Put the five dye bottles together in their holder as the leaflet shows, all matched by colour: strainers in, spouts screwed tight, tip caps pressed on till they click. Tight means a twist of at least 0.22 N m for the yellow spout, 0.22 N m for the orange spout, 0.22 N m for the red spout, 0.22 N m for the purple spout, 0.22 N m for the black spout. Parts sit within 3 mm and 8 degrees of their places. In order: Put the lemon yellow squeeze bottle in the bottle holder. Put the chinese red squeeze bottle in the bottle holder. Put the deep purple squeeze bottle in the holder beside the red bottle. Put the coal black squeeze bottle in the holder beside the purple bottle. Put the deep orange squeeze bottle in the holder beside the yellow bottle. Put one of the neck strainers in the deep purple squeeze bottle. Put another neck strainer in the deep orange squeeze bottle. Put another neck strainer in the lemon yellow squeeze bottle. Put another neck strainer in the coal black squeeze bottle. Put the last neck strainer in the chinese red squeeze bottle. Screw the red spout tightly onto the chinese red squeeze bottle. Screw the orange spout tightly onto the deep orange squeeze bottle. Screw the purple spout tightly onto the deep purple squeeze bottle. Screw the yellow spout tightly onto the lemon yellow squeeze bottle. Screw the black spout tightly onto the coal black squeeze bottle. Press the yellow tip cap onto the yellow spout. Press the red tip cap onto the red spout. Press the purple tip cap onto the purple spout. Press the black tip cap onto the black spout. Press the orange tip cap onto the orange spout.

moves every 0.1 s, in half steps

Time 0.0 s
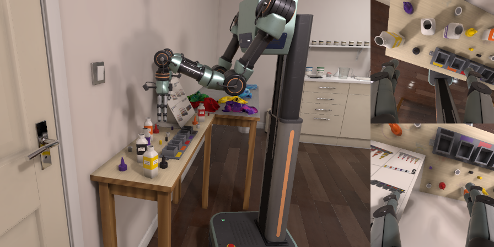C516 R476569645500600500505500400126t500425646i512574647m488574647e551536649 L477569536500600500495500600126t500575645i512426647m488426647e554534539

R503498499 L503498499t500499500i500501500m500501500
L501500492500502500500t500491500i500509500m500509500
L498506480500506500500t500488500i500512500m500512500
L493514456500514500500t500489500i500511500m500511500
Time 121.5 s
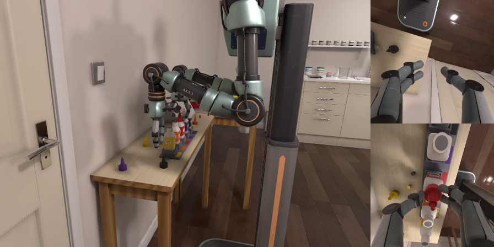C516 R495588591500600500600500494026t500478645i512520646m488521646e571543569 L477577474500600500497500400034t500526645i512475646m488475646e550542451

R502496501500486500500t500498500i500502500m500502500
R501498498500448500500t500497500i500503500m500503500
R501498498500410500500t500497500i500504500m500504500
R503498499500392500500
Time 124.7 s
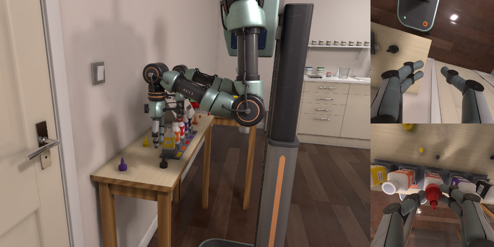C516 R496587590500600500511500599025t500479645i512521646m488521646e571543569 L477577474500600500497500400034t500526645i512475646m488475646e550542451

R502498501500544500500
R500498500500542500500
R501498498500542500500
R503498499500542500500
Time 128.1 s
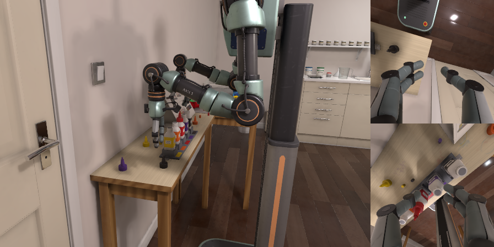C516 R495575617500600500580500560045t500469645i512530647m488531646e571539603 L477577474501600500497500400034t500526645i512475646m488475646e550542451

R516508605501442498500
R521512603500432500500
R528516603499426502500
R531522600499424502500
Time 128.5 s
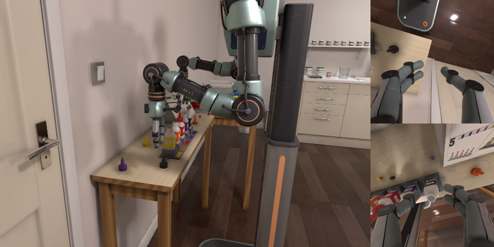C516 R499578637500600500547500588045t500469645i512530647m488531646e577527625 L478577474500600500497500400034t500526645i512475646m488475646e550542451

R535528600500418500500
R540534595502418501500
R543538588501422503500
R548544586499424502500
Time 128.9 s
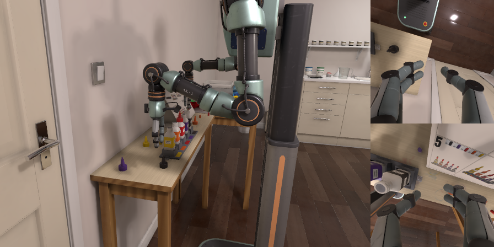C516 R508587661500600499482501598045t500469645i512530647m488531646e583516636 L477577474500600500497500400034t500526645i512475646m488475646e550542451

R549548578500432500500
R549552573502440501500
R543548562502454501500
R536540548502468501500
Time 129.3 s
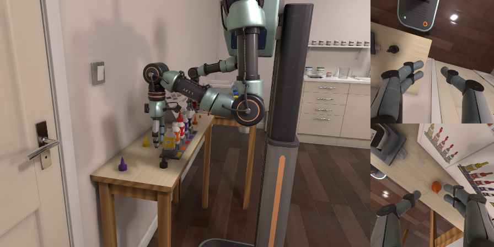C516 R517597675500600499448501585045t500469645i512530647m488531646e583514638 L478577474500600500497500400034t500526645i512475646m488475646e550542451

R523528532502482501500
R516516518
hold
hold
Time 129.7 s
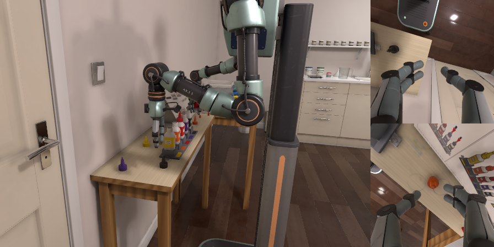C516 R521601680500600500441500581045t500469645i512530647m488531646e582515637 L477577474500600500497500400034t500526645i512475646m488475646e550542451

R503498499
hold
R501500498
R498508499
R498520499
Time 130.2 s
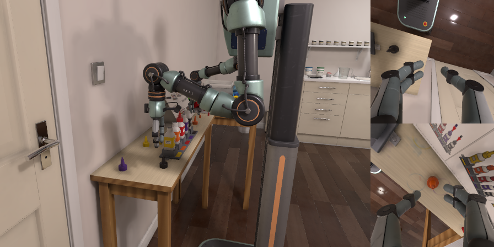C516 R521603680500600500441500581045t500469645i512530647m488531646e581516637 L478577474500600500497500400034t500526645i512475646m488475646e550542451

R499538497
R500552496
R499550497
R501546498
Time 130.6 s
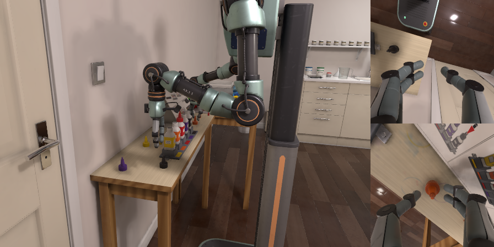C516 R520613680500600499442500581045t500469645i512530647m488531646e574521633 L477577474500600500497500400034t500526645i512475646m488475646e550542451

R501532498
R502518496
hold
R501500498
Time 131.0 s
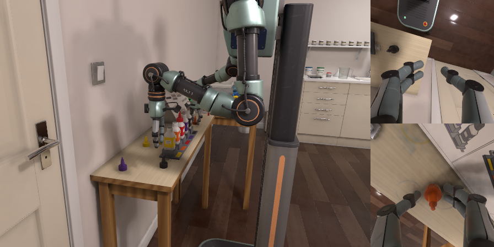C516 R520618680500600500441500581045t500469645i512530647m488531646e571523631 L477577474500600500497500400034t500526645i512475646m488475646e550542451

hold
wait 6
Rt500504501i500495500m500496501
hold
Rt500504500i500495500m500496500
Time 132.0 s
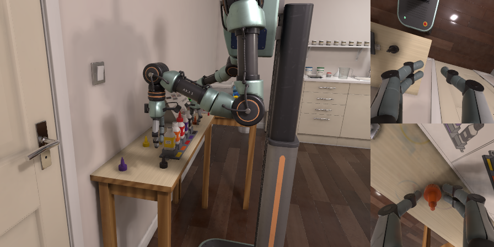C516 R520618680500600500442500581040t500471646i512527647m488529647e571523631 L477577474500600500497500400034t500526645i512475646m488475646e550542451

Rt500505500i500495500m500494500
Rt500506500i500495500m500494500
Ri500495500
Rt500505500i500495500m500495500
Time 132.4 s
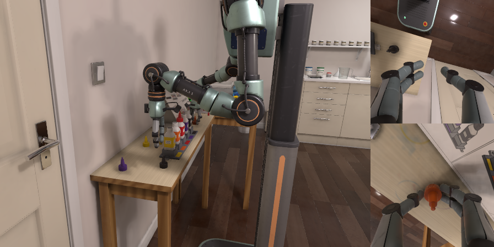C516 R520618680500600500442500581029t500476646i512522647m488523647e571523631 L477577474500600500497500400034t500526645i512475646m488475646e550542451

Rt500506498i500496499m500496499
Rt500517494i500488496m500487496
R503496497t500527487i500479492m500479492
R502484496500496500500t500530485i500477490m500476490
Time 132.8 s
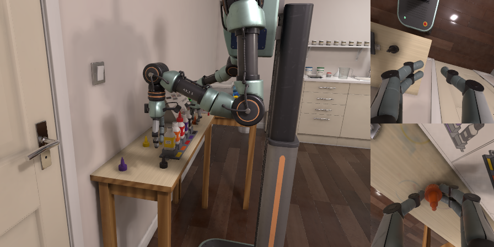C516 R520618680500600500441500581025t500479645i512521647m488522647e571523631 L477577474500600500497500400034t500526645i512475646m488475646e550542451

R502468496500488500500t500530485i500476490m500475490
R504454491500458500500t500529486i500475490
R506446485500428500500
R506446481500410500500
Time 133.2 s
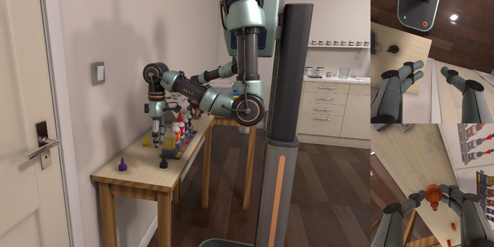C516 R521608678500600500415500553025t500480645i512521646m488522647e579519634 L478577474500600500497500400034t500526645i512475646m488475646e550542451

R505454478500406500500
R505458478500402500500
R507460479498404499500
R507462479498402499500
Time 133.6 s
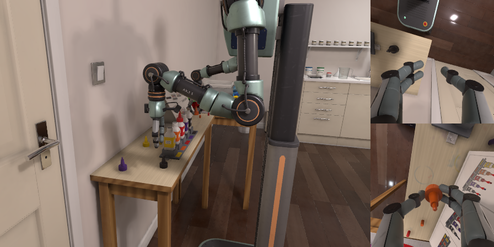C516 R522599674500600500402500483025t500480645i512521646m488522647e586514637 L477577474501600500497500400034t500526645i512475646m488475646e550542451

R505462478500402500500
R506462476500404500500
R508460477500402500500
R508460477500404500500
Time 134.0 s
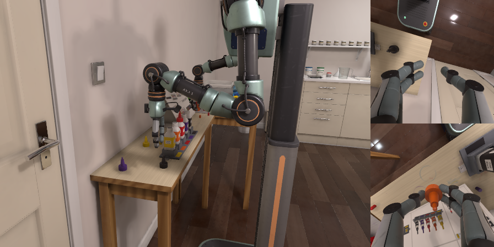C516 R523592669500600501438500421025t500480645i512521646m488522647e592505642 L478577474500600500497500400034t500526645i512475646m488475646e550542451

R506460476498408499500
R506460476498422499500
R507464479500436500500
R506472481500454500500
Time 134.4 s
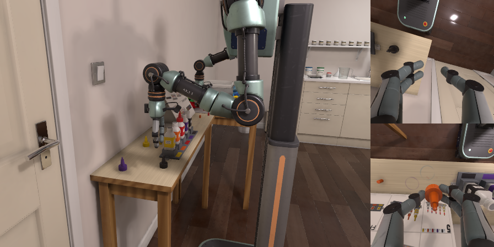C516 R524584665500600501488501401025t500480645i512521646m488522647e594493648 L477577474500600500497500400034t500526645i512475646m488475646e550542451

R504478486498472499500
R503486493498488499500
R502494496
hold
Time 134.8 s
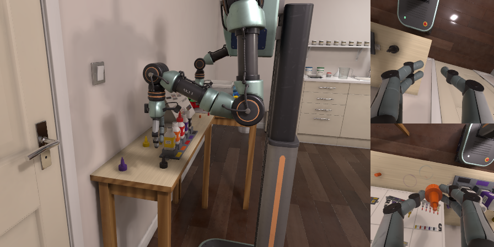C516 R524582664500600500497500400025t500480645i512521646m488522647e593487650 L477577474500600500497500400034t500526645i512475646m488475646e550542451

hold
hold
B500506500
B500516500
B499527500
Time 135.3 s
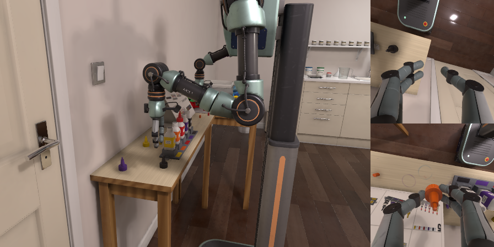C516 R524583662500600499497499400025t500480645i512521646m488522647e593487647 L477577473500600499497499400034t500526645i512475646m488475646e549542448

B499537500
B499548500
R501494492 B499555499
B498560499
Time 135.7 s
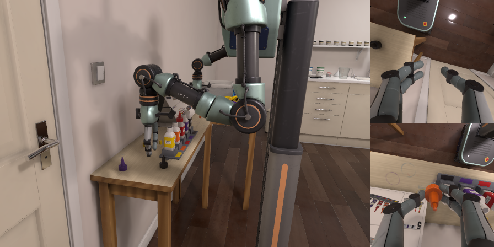C516 R519582642500600500497500400025t500480645i512521646m488522647e589487629 L472577452500600500497500400034t500526645i512475646m488475646e545542429

Rt500528487 B498565499
B498566500
B498567500
B498564499
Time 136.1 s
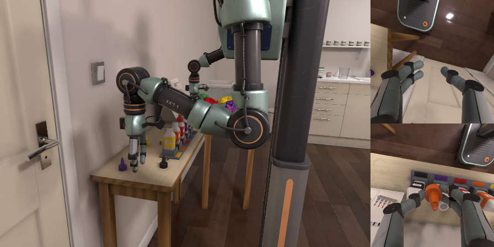C516 R514582618500600500496500400025t500479645i512521646m488522647e583487600 L467577428500600500497500400034t500526645i512475646m488475646e538542402

B499561499
B499556500
B499548500
B499540500
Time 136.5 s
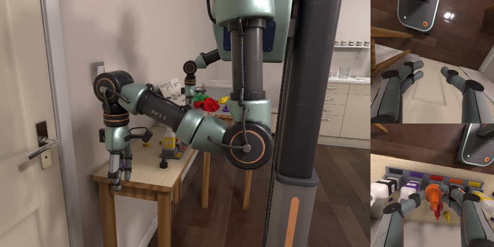C516 R508582590500600500496500400025t500479645i512521646m488522647e577487577 L460578400501600500497500400034t500526645i512475646m488475646e533542378

B499531500
B499519500
B500508500
hold
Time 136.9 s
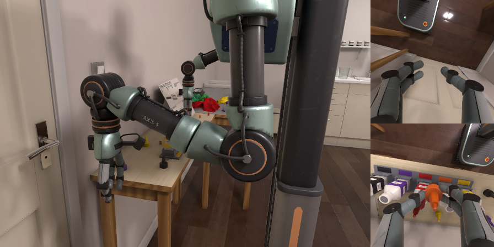C516 R506582580500600500496500400025t500479645i512521646m488522647e575487567 L458578391501600500497500400034t500526645i512475646m488475646e531542369

hold
hold
hold
hold
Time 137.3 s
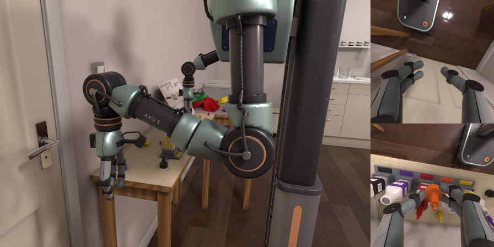C516 R506583582500600499496499400025t500479645i512521646m488522647e575487568 L459577393500600499497499400034t500526645i512475646m488475646e531542369

R492492483
R482490477
R465490465
R451492453
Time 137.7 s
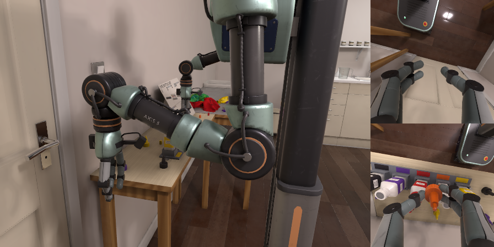C516 R503581579500600500496500400025t500479645i512521646m488522647e575495565 L459577392500600500497500400034t500526645i512475646m488475646e531542369

R446498453502498501500
R453502462
R467502475
R480502485
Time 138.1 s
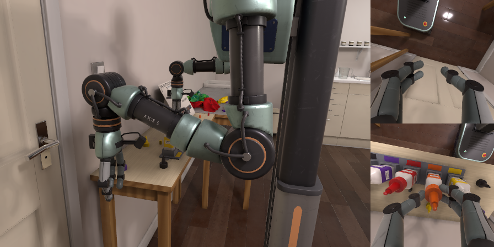C516 R491581570500600500497500400025t500479645i512521646m488522647e569513556 L458577392500600500497500400034t500526645i512475646m488475646e531542369

R494500493
R499500497
hold
hold
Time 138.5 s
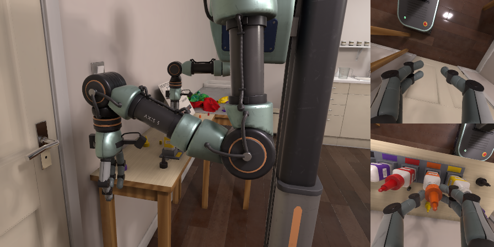C516 R490582569500600500497500400025t500479645i512521646m488522647e568515554 L459577392500600500497500400034t500526645i512475646m488475646e531542369

hold
hold
R503500499
R504502502
R504504502
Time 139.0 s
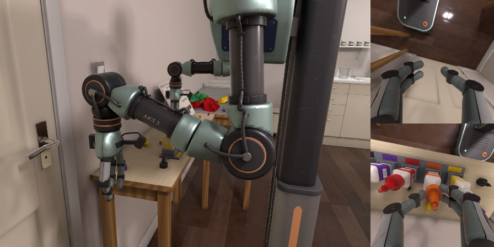C516 R490582570500600500497500400025t500479645i512521646m488522647e568515554 L459577392500600500497500400034t500526645i512475646m488475646e531542369

R502504501
R501506498
R501506498
R501506498
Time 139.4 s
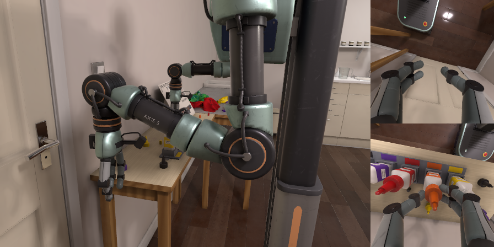C516 R490584570500600500497500400025t500479645i512521646m488522647e568516553 L458577392500600500497500400034t500526645i512475646m488475646e531542369

R503506499
R503508497t500527488i500475489m500474489
R503512497
R503498499
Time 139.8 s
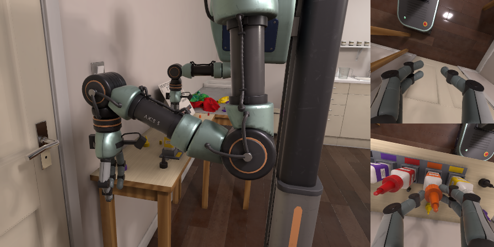C516 R490585570500600501497501400025t500479645i512520646m488521646e567517552 L459577392500600500497500400034t500526645i512475646m488475646e531542369

hold
R502500501
hold
hold
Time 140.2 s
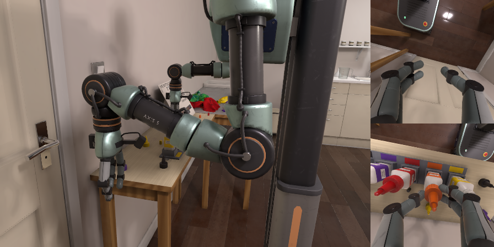C516 R490585570500600500497500400025t500479645i512520646m488521646e567516553 L458577392500600500497500400034t500526645i512475646m488475646e531542369

hold
R502498496500502500500
R503498499500506500500
R503500499500512500500
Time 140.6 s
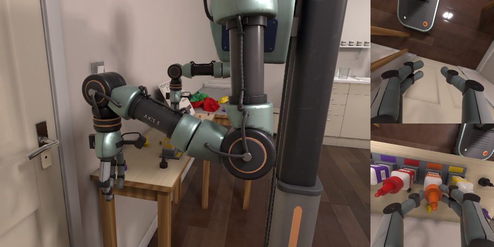C516 R490585570500600500494500400025t500479645i512520646m488521646e567516553 L458577392500600500497500400034t500526645i512475646m488475646e531542369

R503500499500518500500
R503500497500530500500
R503498497500542500500
R503500497500552500500
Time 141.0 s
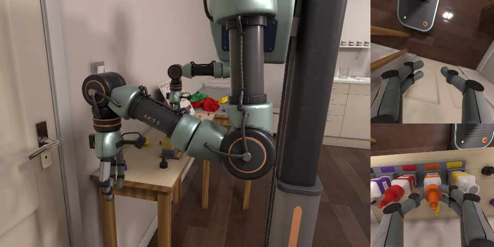C516 R491585570500600500469500405025t500479645i512520646m488521646e568516553 L459577392500600500497500400034t500526645i512475646m488475646e531542369

R503500499500560500500
R502500496502566501500
R502500496502572501500
R502500496499574502500
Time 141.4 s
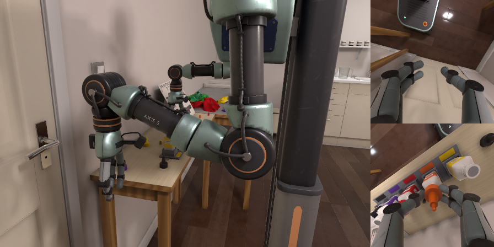C516 R491586570500600500427500432025t500479645i512520646m488521646e568516552 L458577392500600500497500400034t500526645i512475646m488475646e531542369

R503500497499574502500
R503498497500578500500
R502498496500578500500
R500498496500578500500
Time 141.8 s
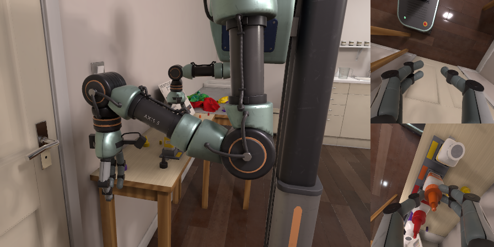C516 R491586569500600500401500483025t500479645i512520646m488521646e568516552 L459577392500600500497500400034t500526645i512475646m488475646e531542369

R502500496500578500500
R501500498500578500500
R501498498500576500500
R502498496500576500500
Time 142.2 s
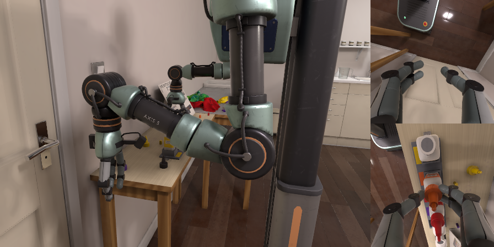C516 R491586569500600500408500539025t500479645i512520646m488521646e568517552 L458577392500600500497500400034t500526645i512475646m488475646e531542369

R502500496500578500500
R500500496502578501500
R499498497502576501500
R502498496500578500500
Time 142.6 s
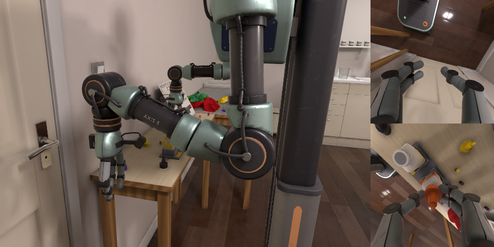C516 R491587569500600501444500583025t500479645i512520646m488521646e568518551 L458577392500600500497500400034t500526645i512475646m488475646e531542369

R501498498499580502500
R501498498499578502500
R501498498500576500500
R501498498500578500500
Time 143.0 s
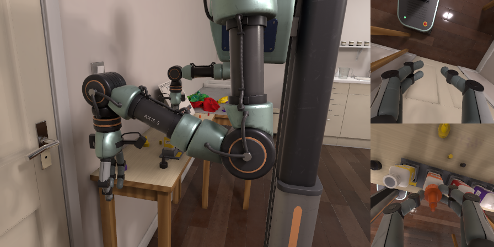C516 R490587569500600500500500600025t500479645i512520646m488521646e567518551 L459577392500600500497500400034t500526645i512475646m488475646e531542369

R499498497500576500500
R501500498500576500500
R501498498500578500500
R501498498500578500500
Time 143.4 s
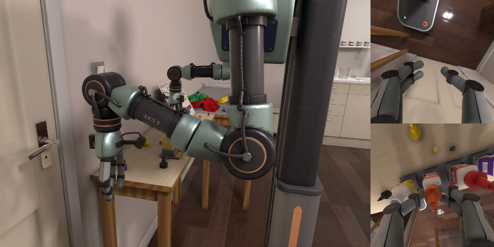C516 R490587569500600500554500584025t500479645i512520646m488521646e567518551 L459577392500600500497500400034t500526645i512475646m488475646e531542369

R501500498499576502500
R501500498499578502500
R501498498500578500500
R501498498500578500500
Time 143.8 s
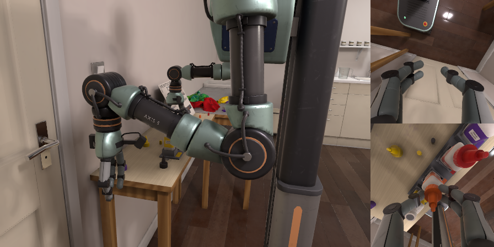C516 R490587569500600500592500540025t500479645i512520646m488521646e567518551 L459577392500600500497500400034t500526645i512475646m488475646e531542369

R500498500500578500500
R502498501500560500500
R501498498500530500500
hold
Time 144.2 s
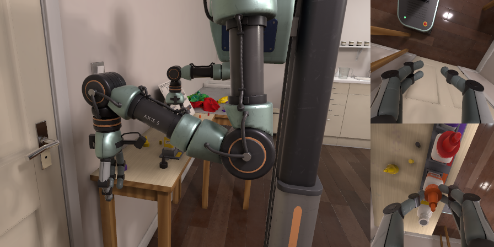C516 R490587569500600500600500506025t500479645i512520646m488521646e567518551 L458577392500600500497500400034t500526645i512475646m488475646e531542369

Rt500529486m500476490
hold
R503498499500498500500t500515495i500488496m500487496
R503498499500494500500t500499500i500499500m500499500
R503496499502494501500t500498500i500501500m500501500
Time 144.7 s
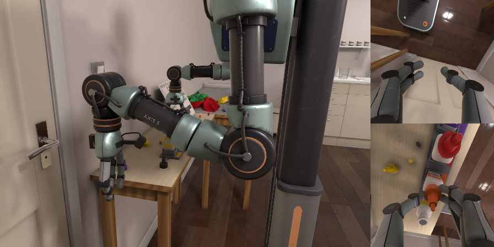C516 R490587570500600500600500508026t500477645i512520646m488521646e567518551 L459577392500600500497500400034t500526645i512475646m488475646e531542369

R501496498502494501500t500498500i500503500m500503500
R501496498500470500500t500498500i500504500m500504500
R502496496500428500500t500496500i500505500m500505500
R503498497500400500500i500505500m500504500
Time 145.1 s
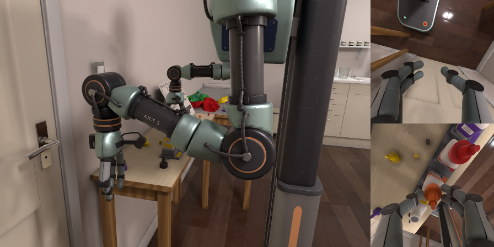C516 R490587569500600500590500543035t500473646i512525646m488526646e567518551 L458577392500600500497500400034t500526645i512475646m488475646e531542369

R503498497500390500500i500503500
R503498497500388500500m500501500
R502498496500388500500
R503498497500388500500
